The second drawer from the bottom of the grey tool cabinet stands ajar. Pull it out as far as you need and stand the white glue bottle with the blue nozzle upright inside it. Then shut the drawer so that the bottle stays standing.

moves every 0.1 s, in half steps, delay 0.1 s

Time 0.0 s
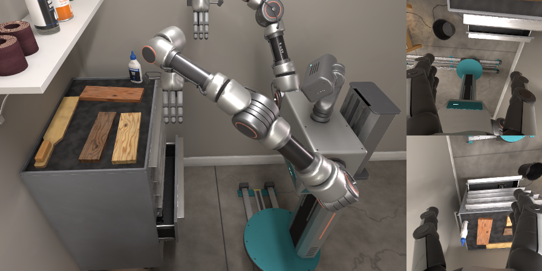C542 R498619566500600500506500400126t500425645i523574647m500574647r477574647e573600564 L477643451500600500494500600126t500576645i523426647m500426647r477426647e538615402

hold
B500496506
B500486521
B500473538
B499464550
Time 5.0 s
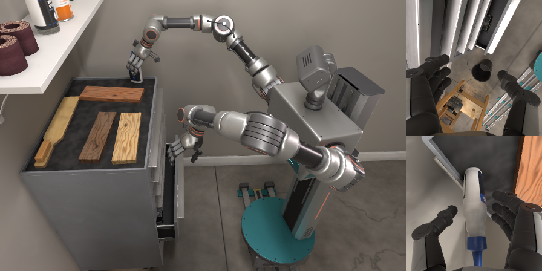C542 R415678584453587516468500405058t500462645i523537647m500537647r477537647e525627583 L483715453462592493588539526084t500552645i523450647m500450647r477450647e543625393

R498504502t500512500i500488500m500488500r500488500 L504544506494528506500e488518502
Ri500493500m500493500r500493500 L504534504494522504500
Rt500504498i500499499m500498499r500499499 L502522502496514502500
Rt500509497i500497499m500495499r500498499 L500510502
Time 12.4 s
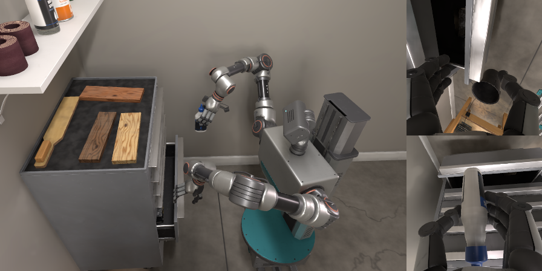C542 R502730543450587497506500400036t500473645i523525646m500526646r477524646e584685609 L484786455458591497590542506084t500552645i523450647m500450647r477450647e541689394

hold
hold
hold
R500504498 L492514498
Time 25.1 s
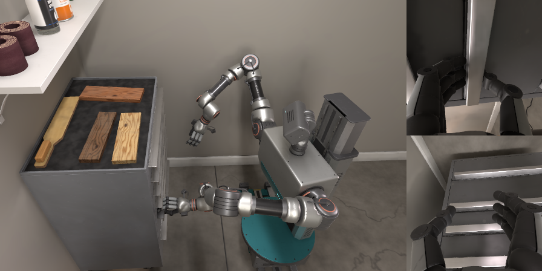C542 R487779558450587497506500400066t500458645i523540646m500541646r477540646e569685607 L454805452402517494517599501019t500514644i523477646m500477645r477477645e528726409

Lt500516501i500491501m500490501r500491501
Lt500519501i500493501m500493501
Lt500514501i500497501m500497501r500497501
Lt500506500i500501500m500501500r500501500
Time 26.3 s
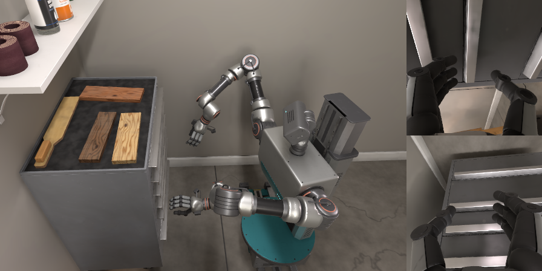C542 R488779558450587497506500400066t500458645i523540646m500541646r477540646e569685607 L473803453402518495518598501059t500539644i523462647m500462646r477462646e528724409

L522498503
hold
hold
hold
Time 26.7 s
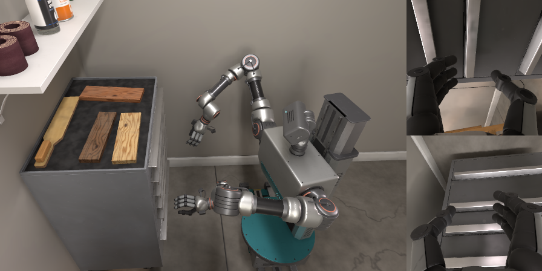C542 R488779558450587497506500400066t500458645i523540646m500541646r477540646e569685607 L476803453402518494518598501059t500539644i523462647m500462646r477462646e528724409

hold
hold
hold
hold
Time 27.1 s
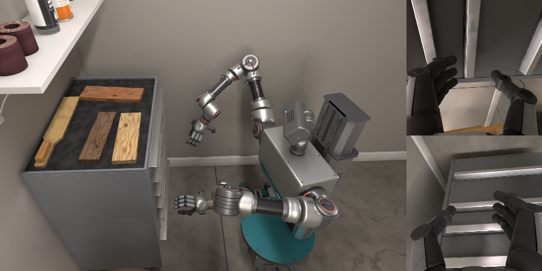C542 R488779558450587497506500400066t500458645i523540646m500541646r477540646e569685607 L476803453402518494518598501059t500539644i523462647m500462646r477462646e528724409

hold
hold
hold
hold
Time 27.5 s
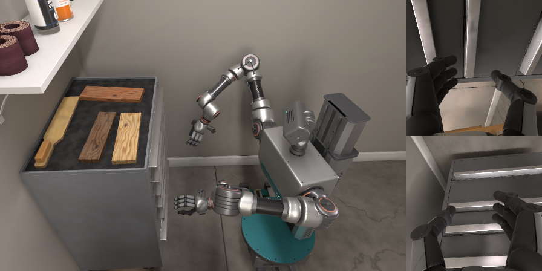C542 R488779558450587497506500400066t500458645i523540646m500541646r477540646e569685607 L476803453402518494518598501059t500539644i523462647m500462646r477462646e528724409

done
